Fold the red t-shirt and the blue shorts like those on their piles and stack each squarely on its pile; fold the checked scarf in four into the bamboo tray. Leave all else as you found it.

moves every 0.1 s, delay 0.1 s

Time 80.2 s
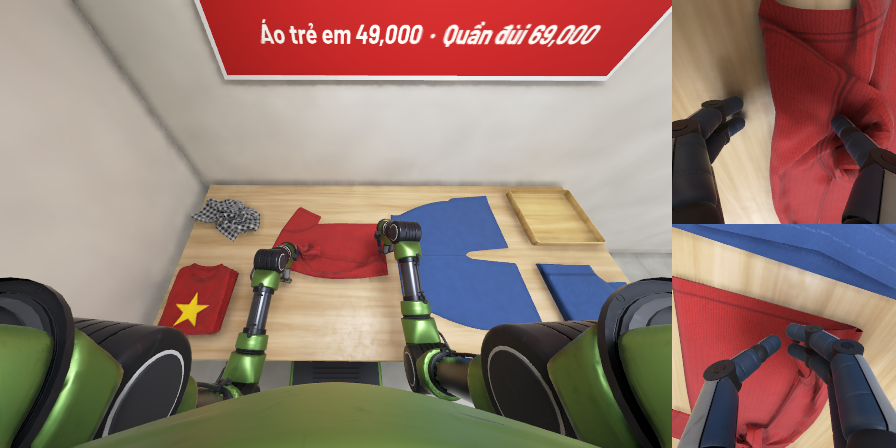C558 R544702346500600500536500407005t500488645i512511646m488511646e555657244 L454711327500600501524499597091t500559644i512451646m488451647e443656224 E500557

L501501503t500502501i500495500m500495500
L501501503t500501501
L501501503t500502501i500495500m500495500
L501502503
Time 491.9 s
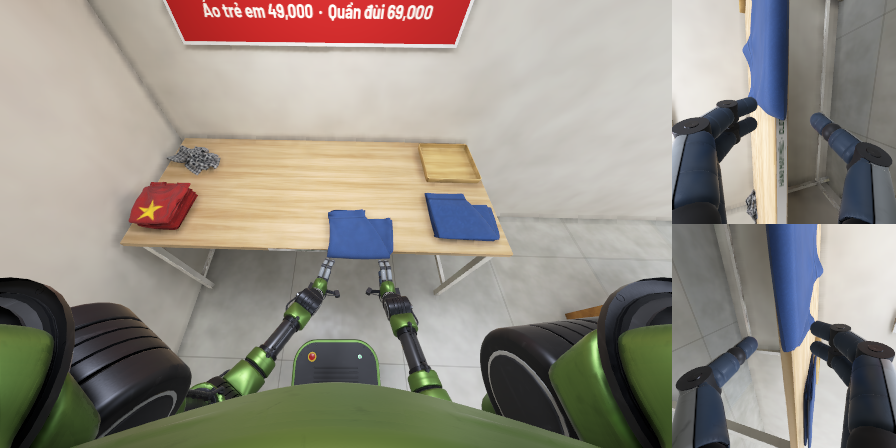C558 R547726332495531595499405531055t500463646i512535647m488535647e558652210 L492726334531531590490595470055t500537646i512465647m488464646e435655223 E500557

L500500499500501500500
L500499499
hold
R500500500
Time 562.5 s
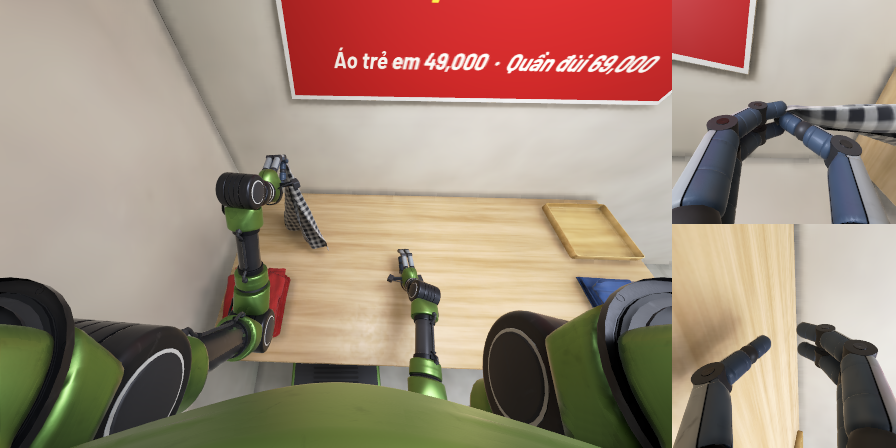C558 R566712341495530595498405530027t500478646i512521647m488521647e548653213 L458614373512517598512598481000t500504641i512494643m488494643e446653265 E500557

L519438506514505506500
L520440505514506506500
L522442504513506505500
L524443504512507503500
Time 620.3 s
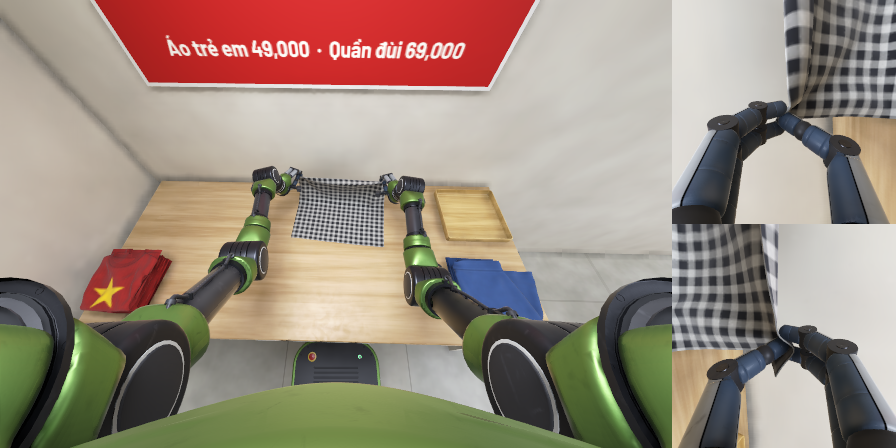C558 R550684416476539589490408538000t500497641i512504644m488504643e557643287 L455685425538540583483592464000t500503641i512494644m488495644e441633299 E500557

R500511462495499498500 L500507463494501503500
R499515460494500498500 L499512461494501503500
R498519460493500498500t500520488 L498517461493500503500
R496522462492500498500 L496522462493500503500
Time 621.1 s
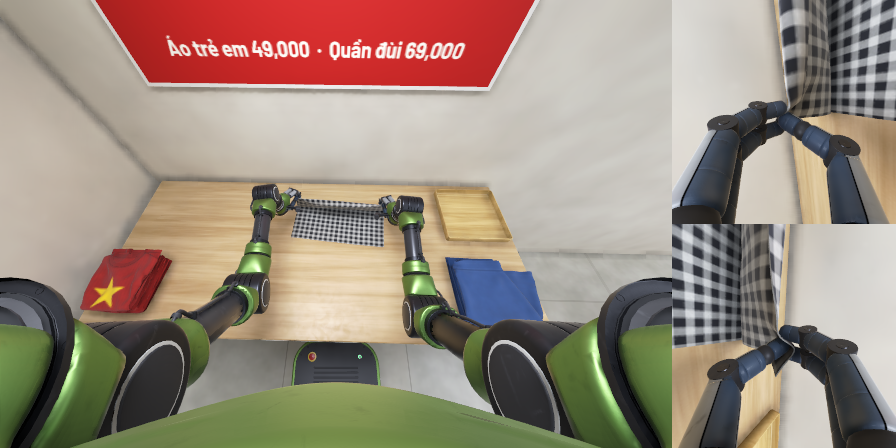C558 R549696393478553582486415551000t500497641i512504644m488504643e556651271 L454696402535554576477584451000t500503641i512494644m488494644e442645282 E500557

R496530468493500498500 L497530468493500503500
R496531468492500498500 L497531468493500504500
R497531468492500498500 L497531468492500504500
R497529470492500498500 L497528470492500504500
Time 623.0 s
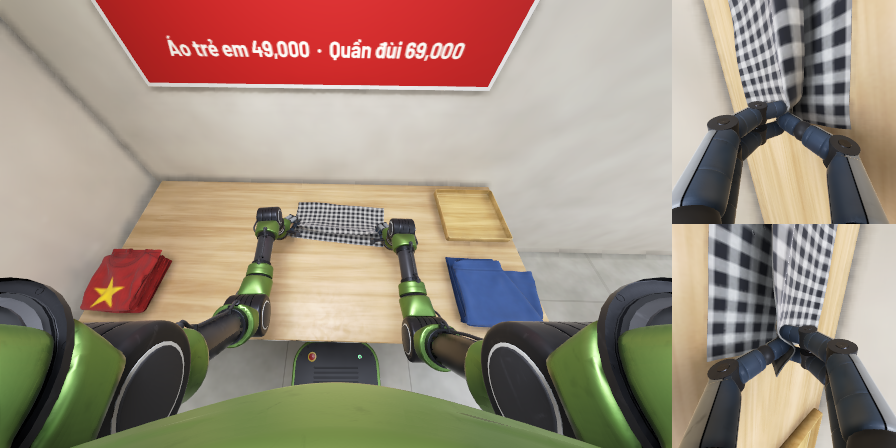C558 R547716372481568571482427566000t500497641i512504644m488504643e555655258 L452716381531569566471573437000t500503641i512494644m488494644e443651270 E500557

R498497483 L498497484
R498499481 L498498481
R498500481499500500500 L498500480499500501500
R498503484 L499503483
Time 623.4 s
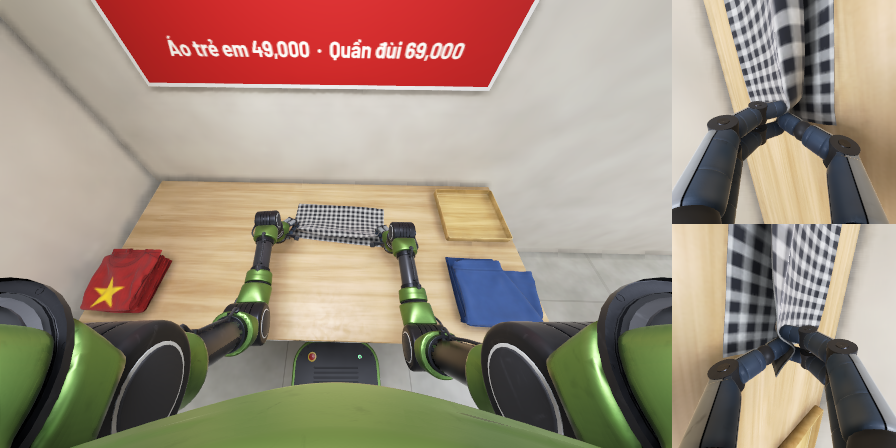C558 R546715367481568571482427566000t500497641i512504644m488504643e555655254 L451715377531568566471573438000t500503641i512494644m488494644e443653265 E500557

R499505489498500500500 L499505489498501501500
R499510495498500499500 L501509495498501501500
R499513500497500499500 L501512500498500501500
R499512505 L503512504498500501500
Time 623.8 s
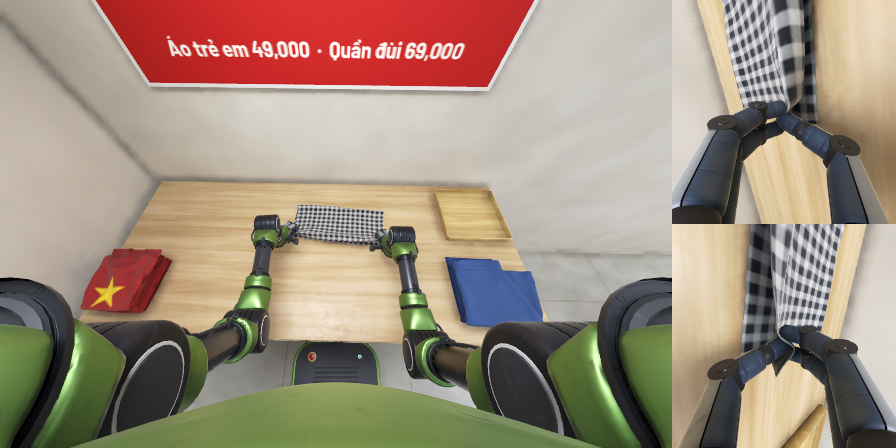C558 R546717364481570569482428567000t500497641i512504644m488504643e555656251 L451717373530570565470572437000t500503641i512494644m488494644e443653262 E500557

R499510507498500500500 L503510507
R499506508 L503506508499500501500
R499504507499500500500 L503504506499500501500
L502502504
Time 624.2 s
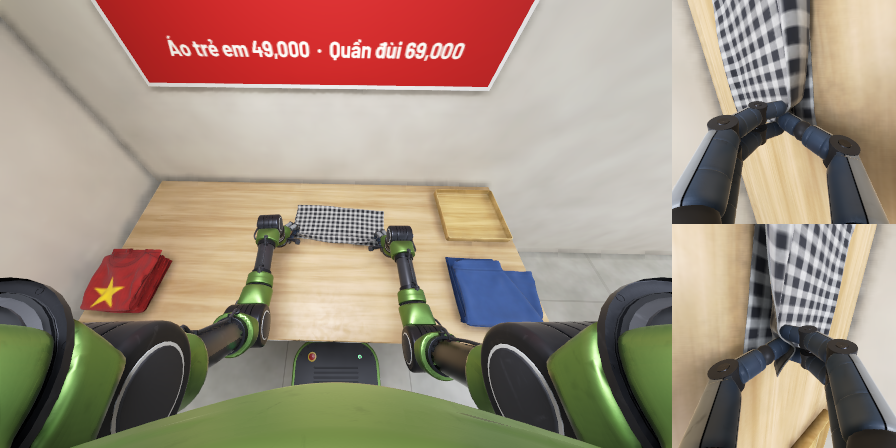C558 R546721365481571568482430569000t500497641i512504644m488504643e554655254 L451721375530571564470570436000t500503641i512494644m488494644e443652265 E500557

L501500502i500519490
hold
hold
hold
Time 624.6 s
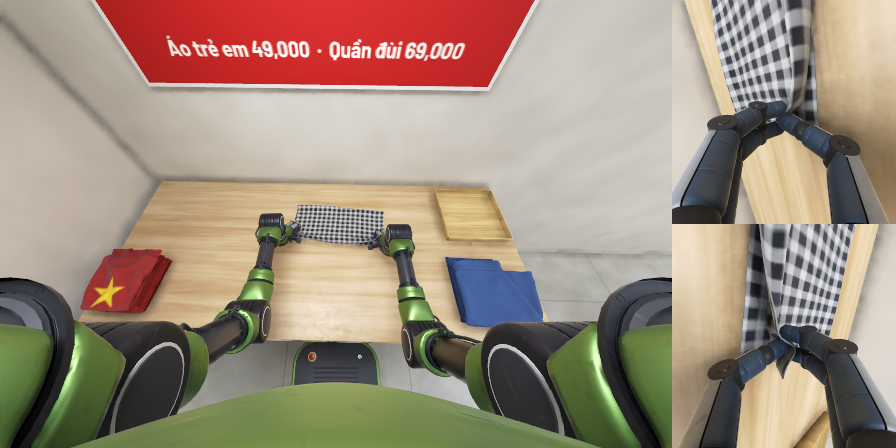C558 R545721367482572567482430569000t500497641i512504644m488504643e554655256 L452721376529572563469570435000t500503641i512494644m488494644e444652267 E500557

Rt500519488 Lt500481488i500518491
R500498500t500511494i500490494m500490495 L500498499t500489494i500511495m500511495
Rt500496502i500503500m500503501 Lt500504501i500498500m500498500
R500497499t500488505i500510502m500510503 Lt500513504i500492502m500491502
R500498499t500481505i500515502m500515503 L500498499t500518505i500486502m500486502
Rt500480504i500515502m500515502 Lt500518504i500486502m500486502
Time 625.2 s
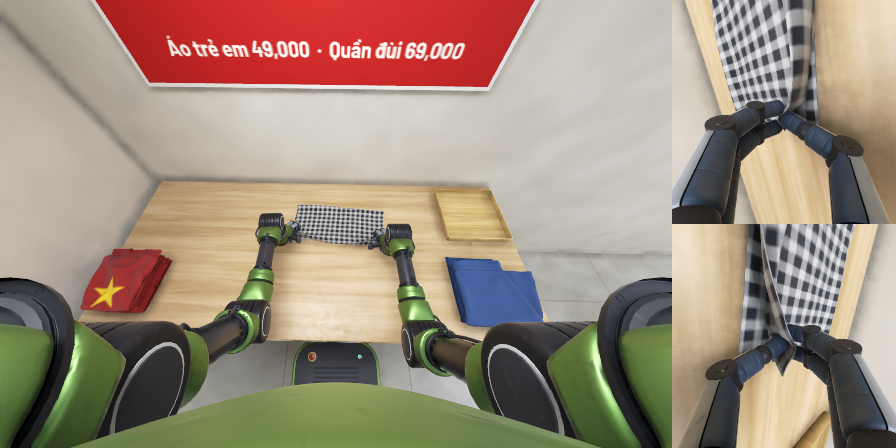C558 R545721367482572567482430569001t500491643i512510645m488510645e554655256 L452721376529572563469570435002t500509643i512490645m488490645e444652267 E500557

Rt500491501i500508501m500508501 Lt500509502i500492501m500492501
Rt500498500i500502500m500502500 Lt500502500i500498500m500498500
Li500501500m500501500
Rt500499500i500501500m500501500 Lt500501500i500499500m500499500
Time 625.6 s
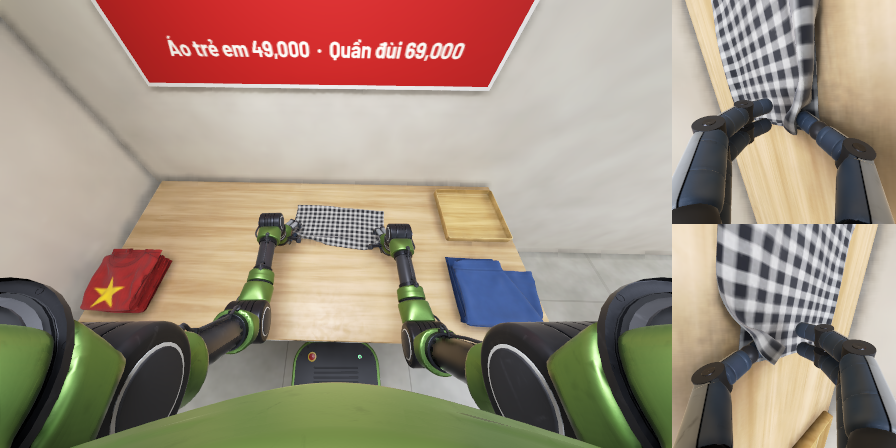C558 R545721367482572567482430569025t500478646i512520647m488520647e554655256 L452721376529572563469570435024t500521646i512480647m488480646e444652267 E500557

Rt500499500 Lt500501500
hold
R502499496 L497499496
R504499492t500499500i500501500m500501500 L494499493t500501500i500499500m500499500
R507499487 L490499489
R509498483i500501500 L488498486
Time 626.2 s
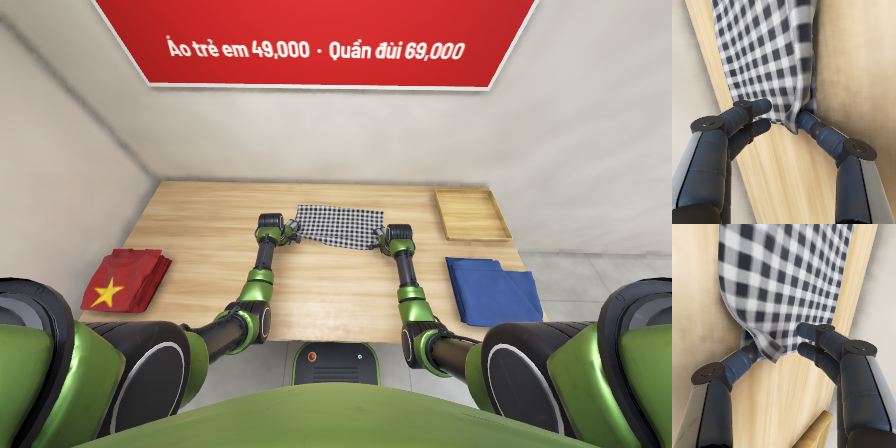C558 R546721366482572567482430569026t500478646i512521647m488521647e554655255 L451721375529572563469569435026t500522646i512479647m488479647e443652266 E500557

R511497479 L485497483
R513495477 L483496480
R514492475 L481492479
R515487474t500498500i500503500m500503500 L480487477t500503500i500497500m500497500
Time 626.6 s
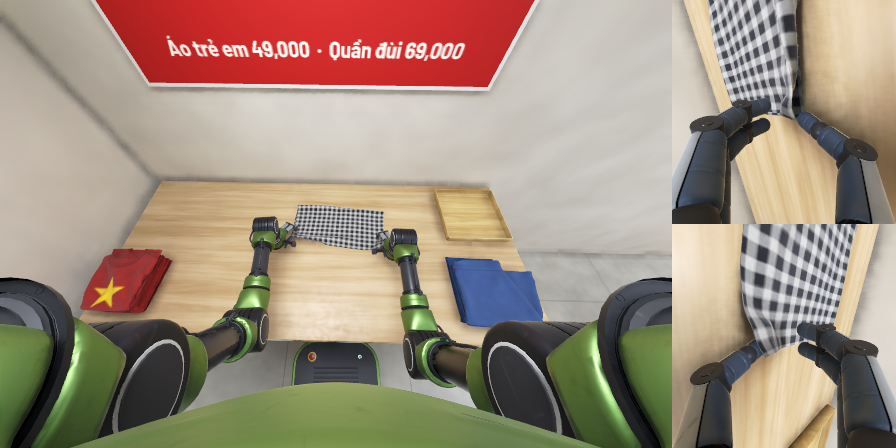C558 R549720360481572567482430569028t500477646i512522647m488522647e555656250 L447720371529572563469570435027t500523646i512478647m488478647e443654262 E500557

R516479472 L479478477
R516471472t500497500i500504500m500504500 L479470477t500504500i500496500m500496500
R515463474t500496500i500504500m500503500 L480463478t500503500i500496500m500496500
R513459477m500503500 L483458480t500503500i500496500m500496500
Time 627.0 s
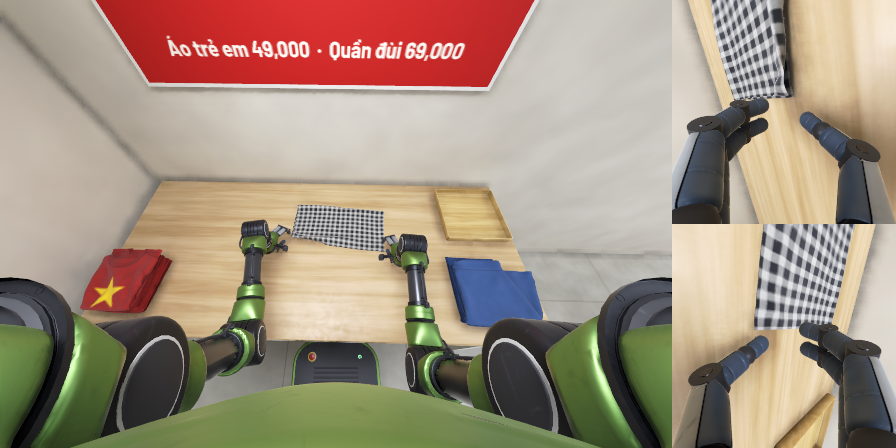C558 R554714352481572567482430569032t500475646i512524647m488524647e555657241 L440715363529572563469570435033t500526646i512476647m488476647e442655254 E500557

R510460482t500497500m500503500 L487460484
R507464488m500502500 L491464489
R504476492i500501500 L495476494t500501500
hold
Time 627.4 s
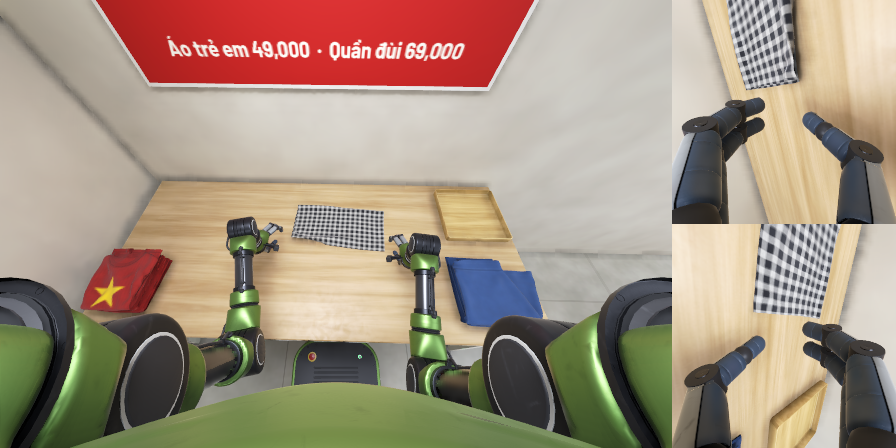C558 R558702346481572567482430569039t500471646i512527647m488528647e554657236 L436702358529572563469570435039t500528646i512472647m488472647e442656250 E500557

hold
R500498499
hold
hold
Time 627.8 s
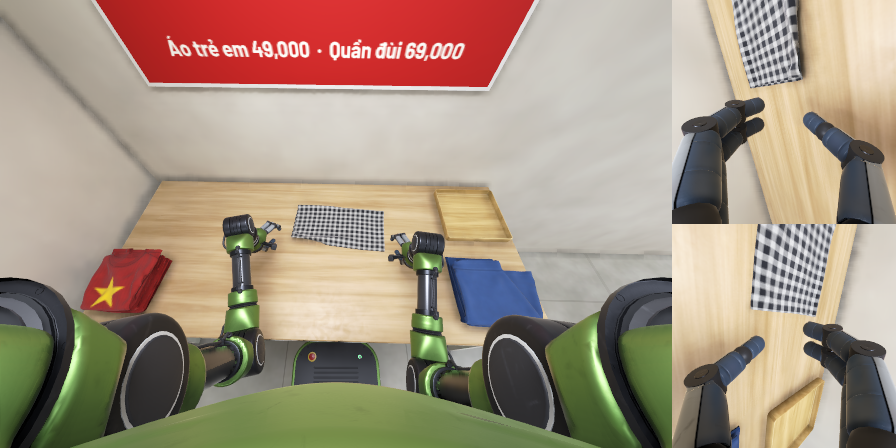C558 R558699345481572567482430569040t500471646i512528647m488528647e554657235 L435699358529572563469569435040t500529646i512472647m488472647e442656250 E500557

B504500500
B514499501
L500500500 B527497501
B538496502
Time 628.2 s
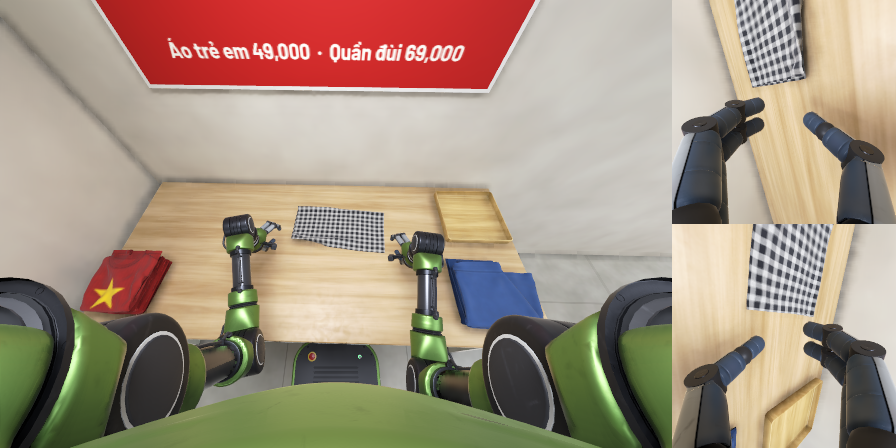C558 R558698347482571568482430569040t500471646i512528647m488528647e554657237 L435698359529571564469570435040t500529646i512472647m488472647e442656251 E500557

B544496502
B542497502
B534497501
B521498501
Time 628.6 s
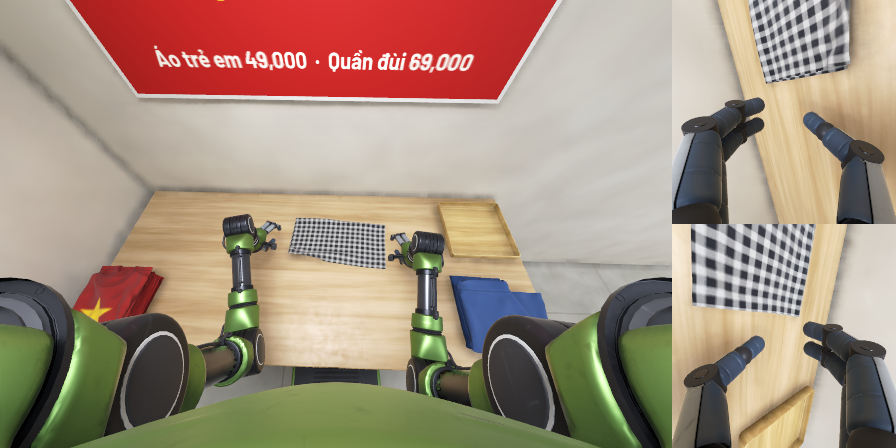C558 R558700345481572567482431570040t500471646i512528647m488528647e554656231 L435699357529572563469569435040t500529646i512472647m488472647e441656246 E500557

hold
R500496493
hold
hold
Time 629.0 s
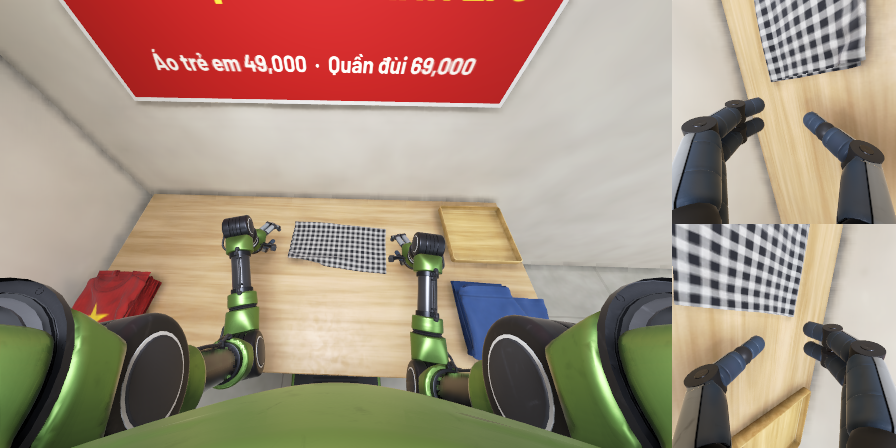C558 R558698345481571567482430569040t500471646i512528647m488528647e554657235 L435698357529572563469570435040t500529646i512472647m488472647e442656249 E500557

hold
hold
hold
hold
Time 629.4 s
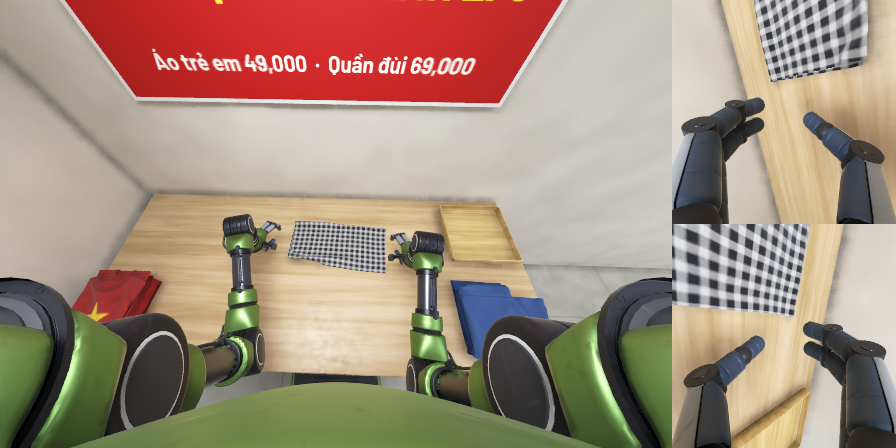C558 R558699345481572567482430569040t500471646i512528647m488528647e554657235 L435699358529572563469569435040t500529646i512472647m488472647e442656249 E500557

hold
hold
hold
hold
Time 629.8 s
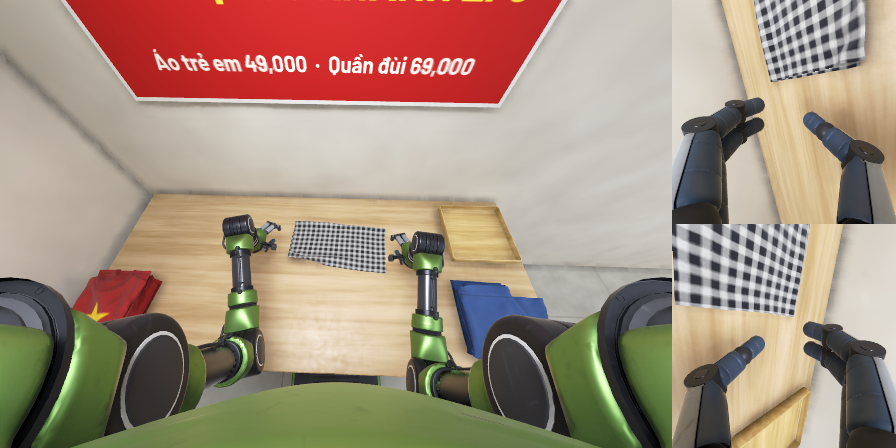C558 R558699346481572567482430569040t500471646i512528647m488528647e554657236 L435699358529572563469570435040t500529646i512472647m488472647e442656250 E500557

hold
R499500504500502501500t500498500i500502500m500502500 L502499502500498499500t500502500i500498500m500498500
R498500508501505502500t500495500i500505500m500505500 L504497504501495498500t500505500i500495500m500495500
R497500516501510504500 L508496508501490496500
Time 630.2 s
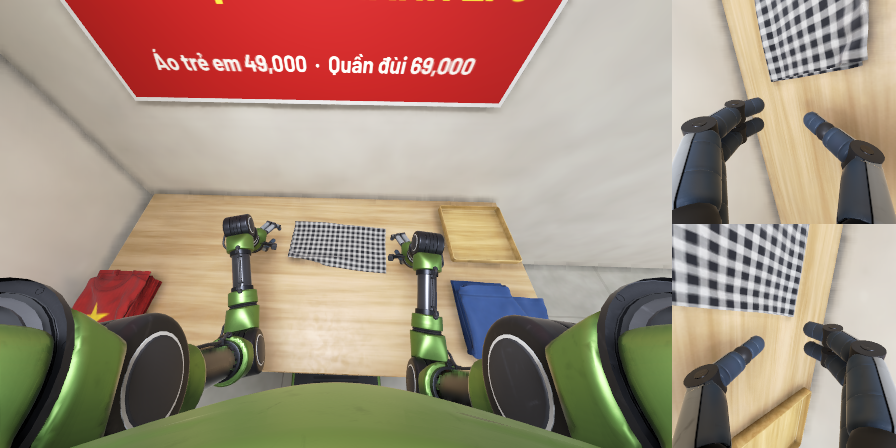C558 R558699346482572567483430569041t500470646i512529647m488529647e554657236 L435699358529572563470570435041t500530646i512471647m488471647e442656250 E500557

R495501523501514506500 L511495512501486494500
R494501529501517508500 L515494515500482492500
R492502533500520510500 L517494516500480491500
R491502533500521510500 L519494515499479491500
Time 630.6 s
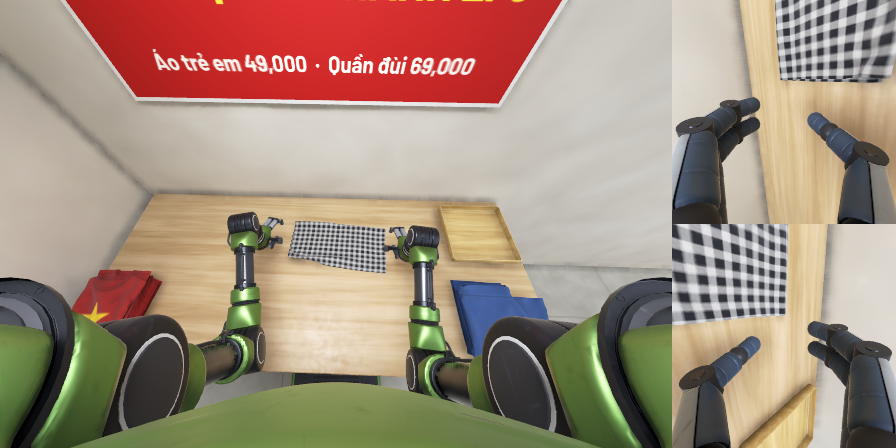C558 R557699354488570570498429570049t500466646i512533647m488533647e555657241 L439697362523570568485572432049t500534646i512467647m488467647e442656251 E500557

R489501533499522511500 L519494514499478490500
R488501531499522511500 L520495512498478490500
R488501530498522511500 L520496510498478489500
R486501528497522511500 L521496508497478489500
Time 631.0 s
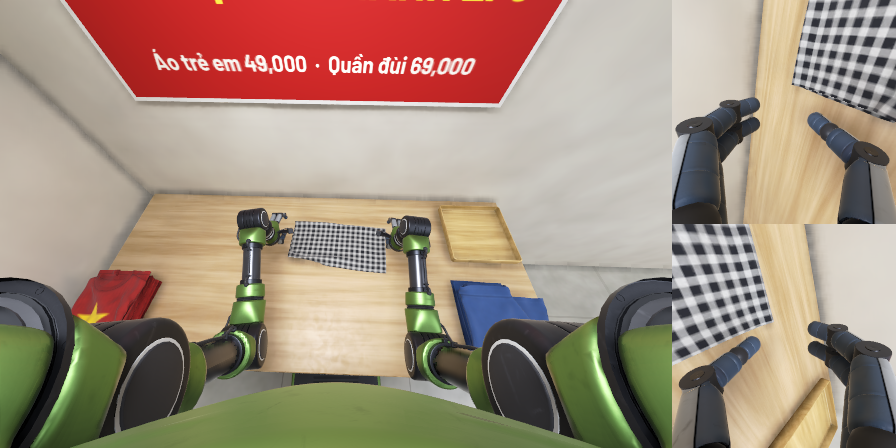C558 R553700365497570571523431568049t500466646i512533647m488533647e555656250 L445696367513569571510571430049t500534646i512467647m488467647e443655254 E500557

R486501526496522511500 L521497507496478489500
R484501524496521511500 L521497505495478489500
R483501523495521512500 L522498503494479489500
R482500521494521512500 L523499500493479489500
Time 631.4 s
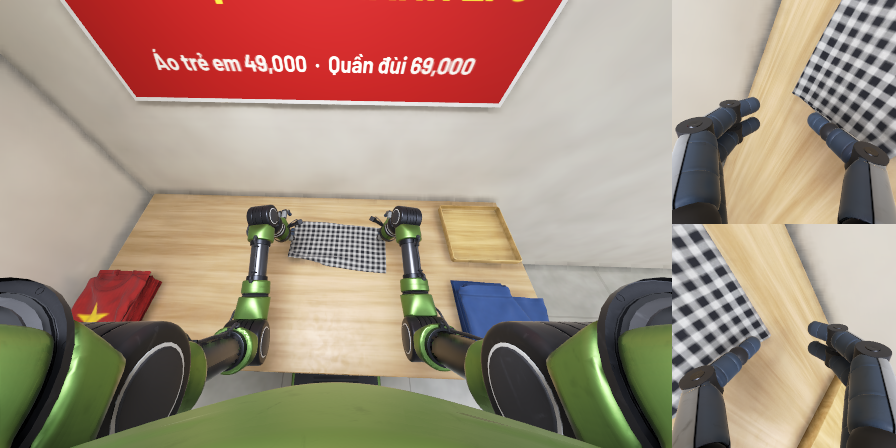C558 R549701373506573568547438563049t500466646i512533647m488533647e555654259 L451695370504571571535565433049t500534646i512467647m488467647e444655256 E500557

R481500519494521511500 L524500498492479489500
R479500517493521511500 L525500497491479489500
R478500515493520511500 L525500495491480490500
R476499514492520511500 L526500493490480490500
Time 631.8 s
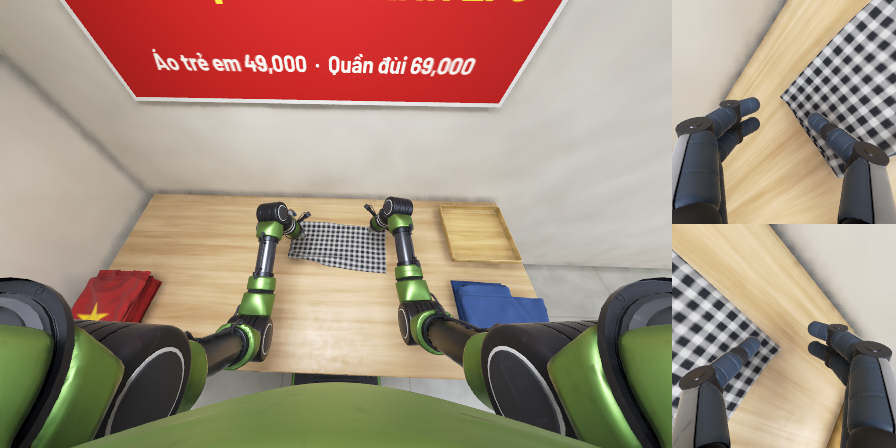C558 R543702379512579560568449553049t500466646i512533647m488533647e553652268 L458695369497577564557554438049t500534646i512467647m488467647e445654258 E500557

R475498512491520511500 L527501491489480490500
R474497510490520511500 L528501489488481490500
R473497509490520511500 L529500487488481490500
R471496507489519511500 L530500485487481490500
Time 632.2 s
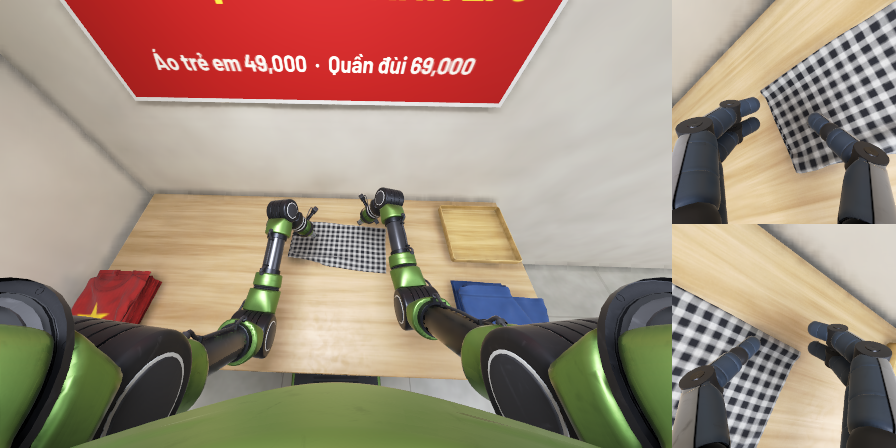C558 R535702383515586549584463540049t500466646i512533647m488533647e551649276 L467696367492584553575540447049t500534646i512467647m488467647e447654261 E500557

R470496505489519511500 L531500484486481491500
R469494504488519511500 L531500482486482491500
R468493502488519511500 L532499481485482491500
R467492501487518510500 L532498479485483492500
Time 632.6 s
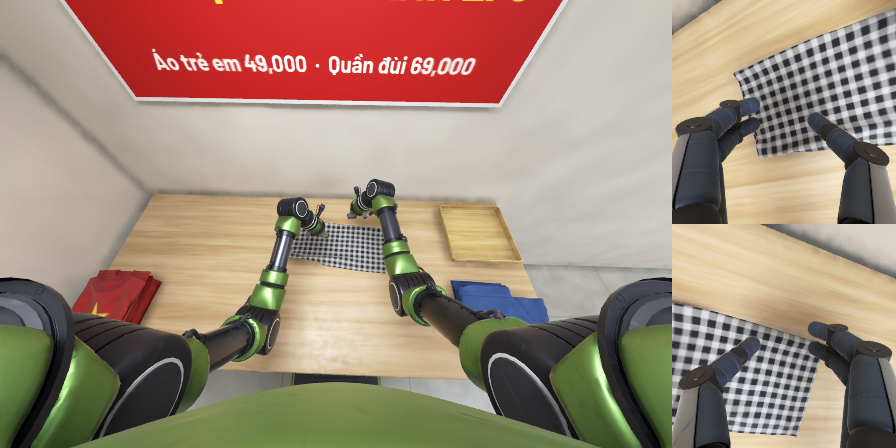C558 R525701385514593534594477525049t500466646i512533647m488533647e548645284 L477696361492592538588525460049t500534646i512467647m488467647e449653263 E500557

R465491500487518510500 L533497478484483492500
R464490499486518510500 L534497476483484493500
R464489497486517510500 L534496475483484493500
R465488496487516509500 L532495476484485494500
